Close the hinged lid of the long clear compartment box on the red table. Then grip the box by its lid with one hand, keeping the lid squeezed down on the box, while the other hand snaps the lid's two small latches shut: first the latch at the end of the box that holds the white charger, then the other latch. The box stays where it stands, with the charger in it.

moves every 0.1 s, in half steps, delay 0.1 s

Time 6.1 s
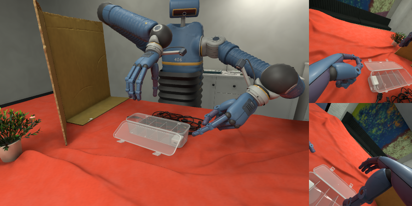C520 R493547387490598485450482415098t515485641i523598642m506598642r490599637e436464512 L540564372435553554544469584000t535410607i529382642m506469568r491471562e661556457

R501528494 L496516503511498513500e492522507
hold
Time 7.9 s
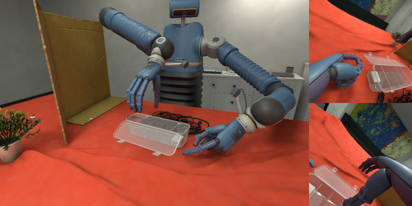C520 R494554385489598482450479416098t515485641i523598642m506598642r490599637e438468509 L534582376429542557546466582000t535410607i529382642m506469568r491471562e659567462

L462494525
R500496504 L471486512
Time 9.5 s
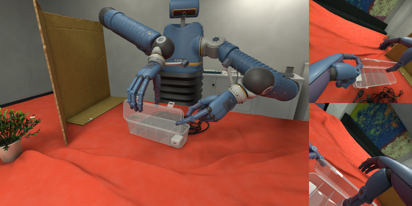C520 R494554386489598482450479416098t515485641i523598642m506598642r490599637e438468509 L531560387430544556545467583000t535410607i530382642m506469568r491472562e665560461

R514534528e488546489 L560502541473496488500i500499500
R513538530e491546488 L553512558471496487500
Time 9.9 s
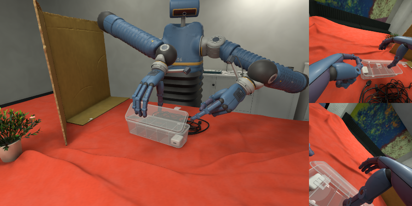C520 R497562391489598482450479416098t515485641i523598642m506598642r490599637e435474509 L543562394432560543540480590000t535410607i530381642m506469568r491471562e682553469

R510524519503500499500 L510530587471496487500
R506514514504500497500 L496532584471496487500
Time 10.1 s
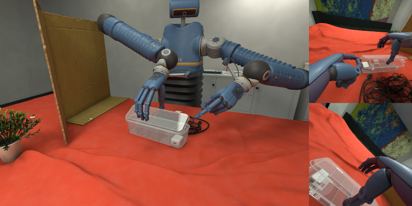C520 R498566393489598482450479416098t515485641i523598642m506598642r490599637e435476508 L546565402435567535537488592000t535410607i530381642m506469568r491471562e690550474

R503508511507500495500 L484532580471496487500
R502506508514500491500 L473532567472496485500
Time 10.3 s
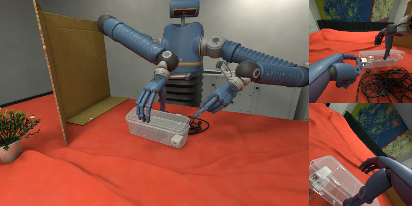C520 R499568394490598483449480416098t515485641i523598642m506598642r490599637e434477508 L546569411438574526535496593000t535410607i530381642m506469568r491471562e694548478

R501508507517500489500 L467528553471496487500
R500510504520500488500e507520490 L464524537471496487500
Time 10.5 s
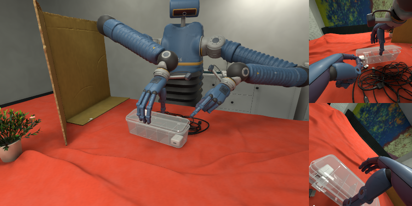C520 R500569395493599488449486415098t515485641i523598642m506598642r490599637e434478508 L544573417442579517534504594000t535410607i530381642m506469568r491471562e695550479

R502506505520500488500 L466518525473496488500
R502500505 L477510513483498493500
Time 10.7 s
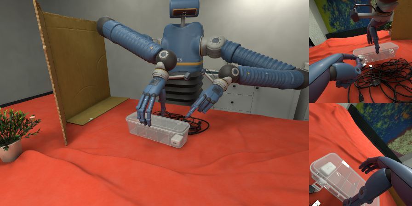C520 R500571396497600495449494414098t515485641i523598642m506598642r490599637e434480507 L541577421445583508533513594000t535410607i530381642m506469568r491471562e693553479

L493500505493498496500
hold
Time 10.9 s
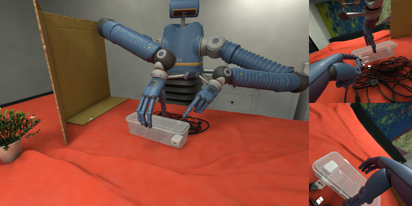C520 R501571396500600500448500414098t515485641i523598642m506598642r490599637e434481507 L538579421448585501532518593000t535410607i530381642m506469568r491471562e690557478

L500496504500500500500
R499496502
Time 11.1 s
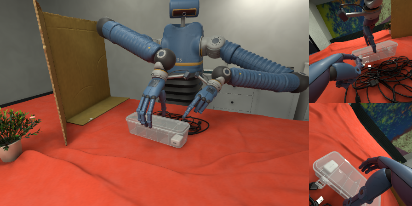C520 R501571397500600500449500414098t515485641i523598642m506598642r490599637e434481507 L538578422449586500532519593000t535410607i530381642m506469568r491471562e690557478

hold
R499498502t500503501i500496500m500497500r500496500 L498496499
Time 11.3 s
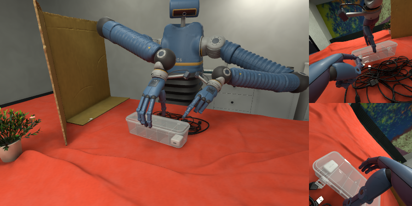C520 R501571397500600500448500414098t515485641i523598642m506598642r490599637e434481507 L538579422448586501532519593000t535410607i530381642m506469568r491471562e690557478

R499498502501502498500t500504502i500493500m500493500r500493500 L496498498
R499498502501504498500t500510500i500495500m500490500r500490500 L495500497500502500500
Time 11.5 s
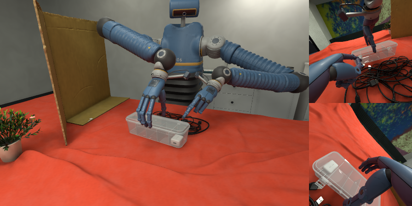C520 R501571396500600500448500414097t515486641i523597642m506598642r490598637e434481507 L538579421448586501532519593000t535410607i530381642m506469568r491471562e690557478

Ri500495500m500495500r500495500 L496500495
Rt500503499i500495500m500495500r500496500 L496500495
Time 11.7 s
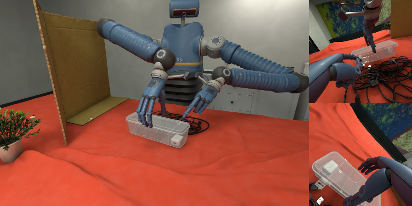C520 R501571396501600501447501415087t515490643i523592642m506592642r490592637e434481507 L538579421448586501532518593000t535410607i530381642m506469568r491471562e690557477

Rt500503504m500499500r500497500 L497500496
R499498502t500518501i499490500m500495499 L497500496
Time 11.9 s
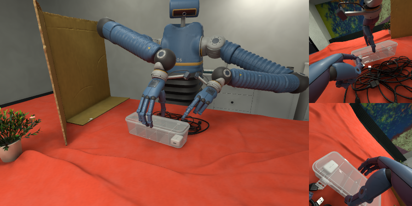C520 R501571396501600501447501415082t515492644i523590642m506589642r490589637e434481507 L537579420448586501533518593000t535410607i530381642m506469568r491471562e689557477

R498500504t501533500i499484499m500492499r500498500 L496498495500502500500
R498502504t501534499i499482498m500490498 L496498498
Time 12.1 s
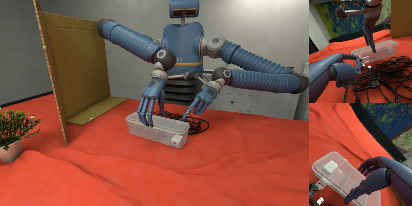C520 R501571396500600501447501415080t515493644i523588642m506588642r490587637e434481507 L537580419448586501533518593000t535410607i530381642m506469568r491471562e689558477

R499506502t502530504i499480497m500487498r500494500
R497512501t501520505i499483498m500489498r500496500
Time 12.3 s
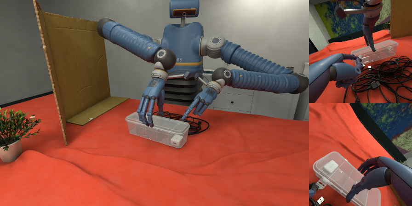C520 R501571397501600501447501415076t515498642i523588642m506589642r490587637e434481507 L537580419448586502534518592000t535410607i530381642m506469568r491471562e688558477

R497516501t501512504i500488499m500492499r500497500
Rt501508503i500493500m500495500
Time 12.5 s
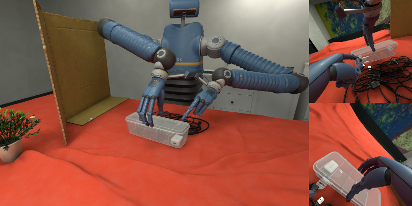C520 R501571396501600501447501415076t514497642i523587642m506588642r490586637e434482507 L537580419448586502534518592000t535410607i530381642m506469568r491471562e688558477

Rt502512503m500495500
L499496502
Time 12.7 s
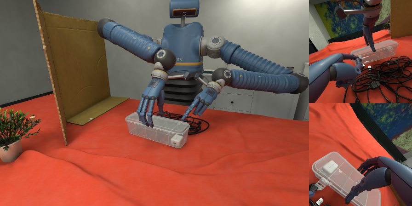C520 R501571396500600501447501415078t514493642i523586642m506587642r490584636e434482507 L537580419448586502534518592000t535410607i530381642m506469568r491471562e688558477

hold
hold
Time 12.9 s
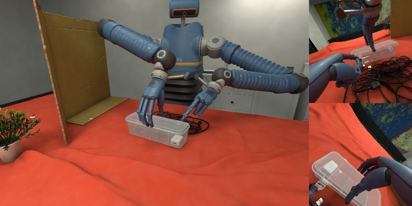C520 R501571396500600500447500415078t515493642i523586642m506587642r490584636e434482507 L537580419448586502534518592000t535410607i530381642m506469568r491471562e688558477

L490500493498498499500
Ri499494499 L485504485e482508491
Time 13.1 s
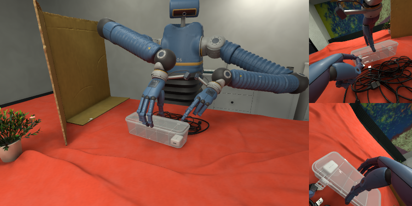C520 R501571396500600500447500415078t515493642i523586642m506587642r490584636e434482507 L537580419448586502533518592000t535410607i530381642m506469568r491471562e688558477

Rt502514504m500495499 L484508483e482508491
L486508483e486508492
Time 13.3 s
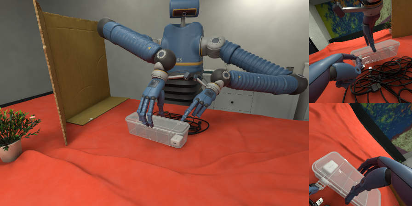C520 R501571396500600500447500415078t515493642i523586642m506587642r490584636e434482507 L535581416449586501533519593000t535410607i530382642m506469568r491471562e687559476

L488506484
L488500484
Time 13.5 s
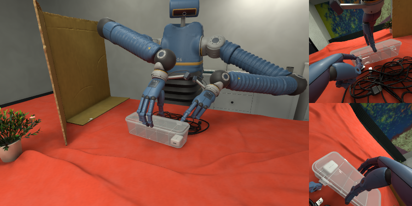C520 R501571396500600500447500415078t515493642i523587642m506587642r490584636e434481507 L534582415449586501533519593000t535410607i530382642m506469568r491471562e685560475

L491498491
hold
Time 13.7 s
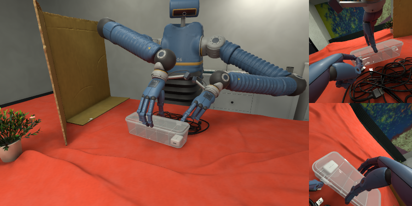C520 R501571396500600500447500415078t515494642i523587642m506587642r490584636e434482507 L533582413448586501533519593000t535410607i529388644m506469568r491471562e684560474

Ri500493500
Li501492497
Li501491497
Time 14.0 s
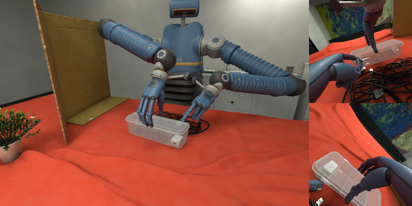C520 R501571396500600500447500415078t515494642i523587642m506587642r490584636e434482507 L533582413448586500533519593000t535410607i529388644m506469568r491471562e684560474

L500496516i501490496
Rt501514503 L504490543i501489496
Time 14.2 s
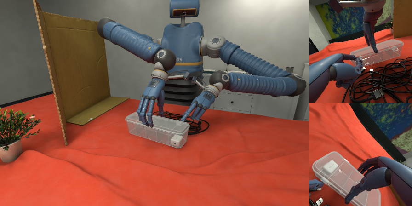C520 R501571396500600500447500415078t515494642i523587642m506587642r490584636e434482507 L533582413448586500533519593000t535410607i529387644m506469568r491471562e683561474

L493486569i501491496
L472484581i500500501
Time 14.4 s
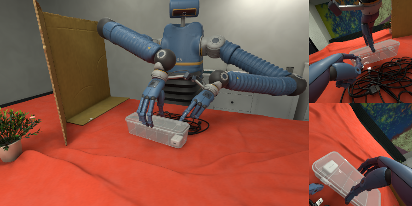C520 R501571396500600500447500415078t515493642i523587642m506587642r490584636e434482507 L533582418448586500533519593000t535410607i530378640m506469568r491471562e685560475

L446488580i500504502
Rt502515504 L424490573e435544474
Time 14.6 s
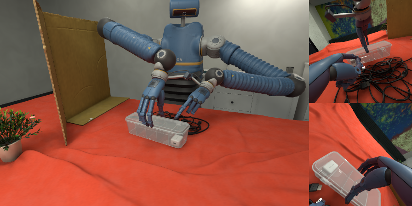C520 R501571396500600500447500415078t515494642i523587642m506587642r490584636e434482507 L529580427448586500533519593000t535410607i530377640m506469568r491471562e684562475

L413494560i500503501e417548469
R499512506 L411494547e410548469
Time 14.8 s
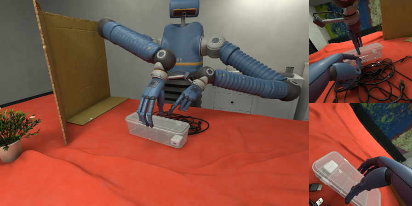C520 R501571396500600500447500415078t515494642i523587642m506587642r490584636e434482507 L521580434449586501533519593000t535410607i530381642m506469568r491471562e677567472

Rt501515504 L419496532e416542475
L433498514e429530480
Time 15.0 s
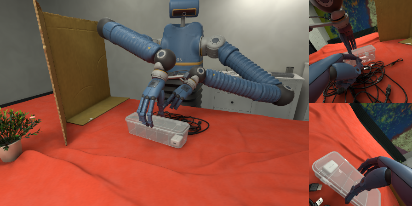C520 R501571396500600500447500415078t515494642i523587642m506587642r490584636e434482507 L512580438449586501533519593000t535410607i530382642m506469568r491471562e667572469

R502512505 L454500498e451518485
L471504487e473510492
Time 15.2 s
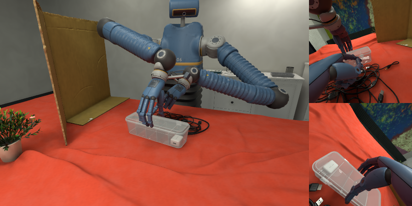C520 R501571396500600500447500415078t515494642i523587642m506587642r490584636e434481507 L505580438449586501533519593000t535410607i530382642m506469568r491471562e660575467

L483508482e486506497
L488508484
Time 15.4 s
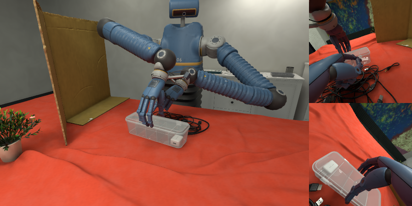C520 R501571396500600500447500415078t515494642i523587642m506587642r490584636e435482506 L503581436449586501533519593000t535410607i530382642m506469568r491471562e656576465

L488508484
L488504484
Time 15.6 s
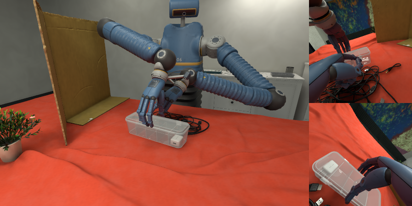C520 R501571396500600500447500415078t515494642i523587642m506587642r490585636e435481507 L502582435449586501533519593000t535410607i530383642m506469568r491471562e655577465

L489498487i500498499
Li500496498
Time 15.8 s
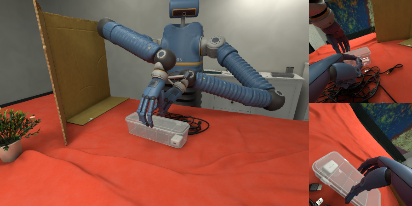C520 R501571396500600500447500415078t515494642i523587642m506587642r490585636e434482507 L501582433449586501533519593000t535410607i529386644m506469568r491471562e654577465

L497498496
Li501492497
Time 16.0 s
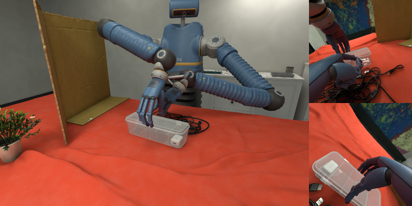C520 R501571396500600500447500415078t515494642i523587642m506587642r490585637e435482506 L500582433448586501533519592000t535410607i529389644m506469568r491471562e653577465

Li501490497
Rt501511503i500495499m500496499 L499498502i501488496
R500508504t500503501i500498500m500498500 L507498513i501487496
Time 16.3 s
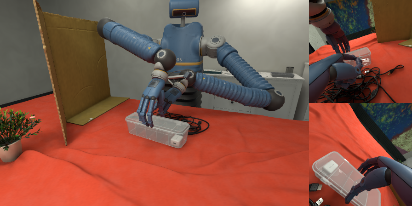C520 R501571396500600500447500415078t515494642i523587642m506587642r490585637e435482506 L500582433448586501533519592000t535410607i529388644m506469568r491471562e654577465

R500502504t500499500i500501500m500501500r500501500 L518494526i502488495
R500498504 L531486530500504500500i501490496
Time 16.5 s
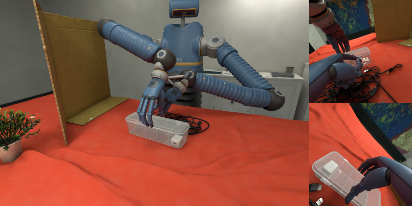C520 R501571396500600500447500415080t515493642i523587642m506588642r490584637e435482506 L501583434449586501533519592000t535410607i529381642m506469568r491471562e654577465

R502492505t500499501i500501500m500501500r500502500 L543480530500510500500i500499499
R502480505t500498503i500501500m500501500r500502500 L553472520500514500500i499505502
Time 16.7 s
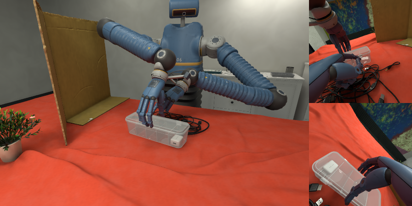C520 R501571396500600501447501415082t515492642i523588642m506589642r490585636e434482507 L505581437449586502535519592000t535410607i530375639m506469568r491471562e658577466

R500464504t500498500i500503500m500503500r500503500e504486502 L559468509500516500500i499507503e574446510
R498442504t500493498i500509500m500508500r500509500e504474505 L558464497500516500500e574438510
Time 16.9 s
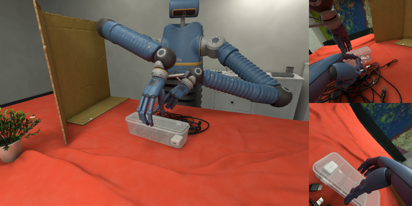C520 R501569396500600501447501415082t515492644i523589642m506589642r490587636e434481507 L511579439449586504540519590000t535410607i530379640m506469568r491471562e664573468

R498424504t500493497m500508500r500511501e505468507 L558464486500516500500i500502501
R498412504r500509501e504466509 L559462479500516500500
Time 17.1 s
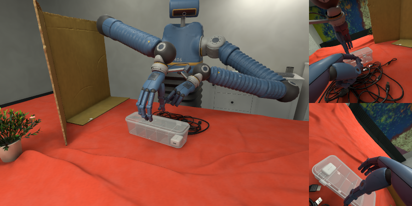C520 R501563396500600500447501415092t514487642i523595642m506594642r490592637e434478508 L517575438449586507545519587000t535410607i529381642m506469568r491471562e672567469

R498410504t501499499e507466508 L562460474503516499500
R498412504e508468507 L566456470503516499500
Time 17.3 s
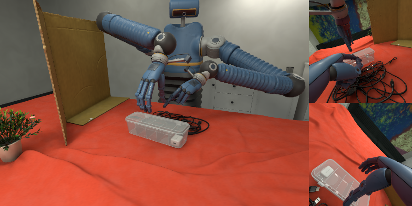C520 R501554396500600500447501415098t514484642i523597642m506597642r490598637e434473509 L524572436450586510550519585000t535410607i529382642m506469568r491471562e679560470

R498430504e509476505 L565458472500516500500
R498460504t500499499 L542470482
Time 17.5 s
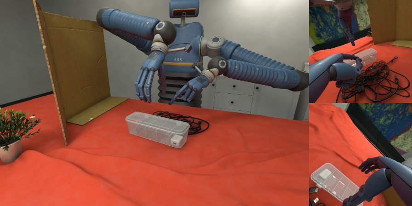C520 R501545396500600500447501415097t515486642i523598642m506598642r490599638e434469511 L531567433450586514555519582000t535410607i530382642m506469568r491471562e686553472

R499484502 L514488494
hold
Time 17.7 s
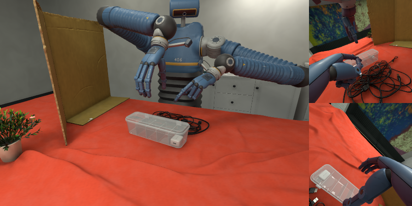C520 R501542397500600500447501415097t515485641i523598642m506598642r490599638e434467512 L535565431451586514557519580000t535410607i530382642m506469568r491471562e691548474

R496498503
R498496504
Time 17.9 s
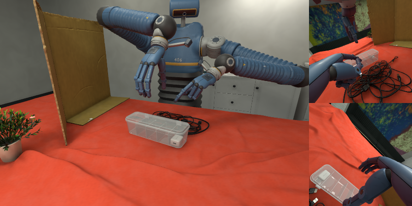C520 R501542396500600501447501415097t515485641i523598642m506598642r490599638e434467512 L535565431451586515557519580000t535410607i530382642m506469568r491471562e691548474

hold
L500496504
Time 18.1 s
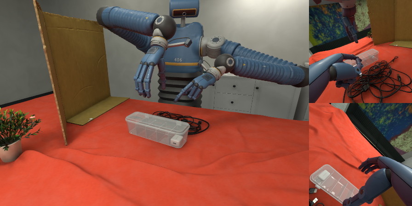C520 R501542396501600501447501415097t515485641i523598642m506598642r490599638e434467512 L535565431451586515557519580000t535410607i530382642m506469568r491471562e691548474

R500496504 L500498504
R500496504
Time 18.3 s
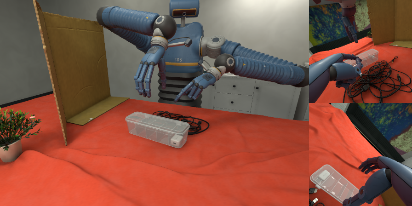C520 R501542396500600500447501415097t515485641i523598642m506598642r490599638e434467512 L535565431451586515557519580000t535410607i530382642m506469568r491471562e691548474

hold
L498496504
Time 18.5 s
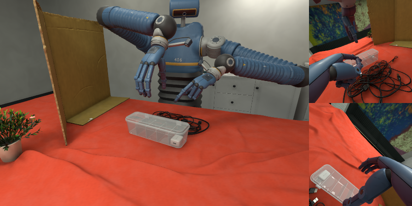C520 R501542396500600500447501415097t515485641i523598642m506598642r490599638e434467512 L535565431451586515557519580000t535410607i530382642m506469568r491471562e691548475

hold
hold
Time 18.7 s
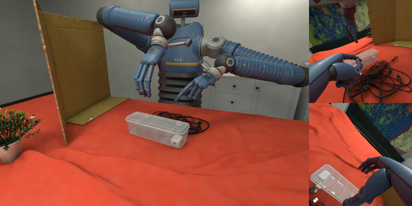C520 R501542396500600500447501415097t515485641i523598642m506598642r490599638e434467512 L535565431451586515557519580000t535410607i530382642m506469568r491471562e691548474

hold
hold
